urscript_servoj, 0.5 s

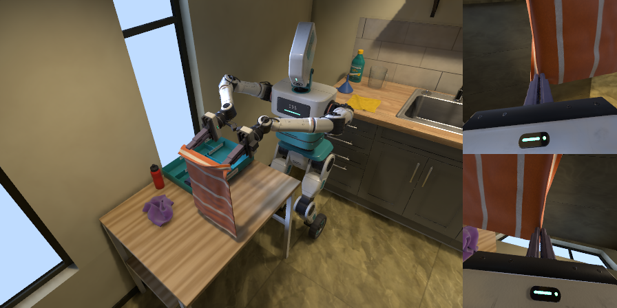R joints 119 15 -113 67 -133 46 -10, 796 -104 443, 98 0 -21, 21 0 98, 4. L joints 112 16 -100 66 41 -52 -16, 796 93 442, 98 0 -21, -21 -1 -98, 4. Torso joints 330. Base. Camera 1356 675 1132, -56 -55 -62, -65 75 -7
servoj([2.0734, 0.2680, -1.9709, 1.1634, -2.3271, 0.8072, -0.1772]) # right
rq_move(247) # right
servoj([1.9520, 0.2739, -1.7509, 1.1459, 0.7078, -0.8990, -0.2812]) # left
rq_move(247) # left
set_torso([0.330])
set_base([0.000, 0.000, 0.0000])

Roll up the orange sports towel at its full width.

servoj([2.0539, 0.2987, -1.9886, 1.2559, -2.3749, 0.8376, -0.1001]) # right
rq_move(255) # right
servoj([1.9165, 0.3182, -1.7573, 1.2472, 0.6592, -0.9275, -0.2234]) # left
rq_move(255) # left
set_base([0.000, 0.000, -0.0003])
